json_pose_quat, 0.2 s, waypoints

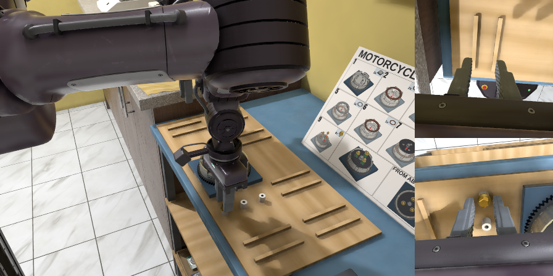R 419 -135 48, 0 0 -100, 1 100 0, 24. L 480 242 121, 0 0 -100, 0 -100 0, 30. Base. Camera 178 -635 580, 32 77 -55, 91 -40 -4
{"right": {"position": [0.419, -0.135, 0.048], "rotation": [0.001, -0.003, -1.000, -0.002], "gripper": 0.024}, "left": {"position": [0.480, 0.242, 0.121], "rotation": [0.002, 1.000, -0.002, -0.001], "gripper": 0.030}, "base": [0.000, 0.000, 0.000]}

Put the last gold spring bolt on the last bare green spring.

{"right": {"position": [0.419, -0.135, 0.042], "rotation": [0.000, 0.001, -1.000, -0.003]}, "left": {"position": [0.480, 0.242, 0.120], "rotation": [0.001, 1.000, -0.005, 0.000]}}
